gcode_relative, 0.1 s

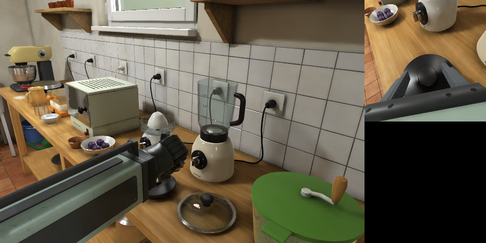R 647 -244 914, 64 28 -71, 40 -92 0, 79. Camera -91 -348 1396, 93 2 -36, 2 -100 2

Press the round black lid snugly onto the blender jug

G91 G1 X-0.1 Y-0.5 Z0.7
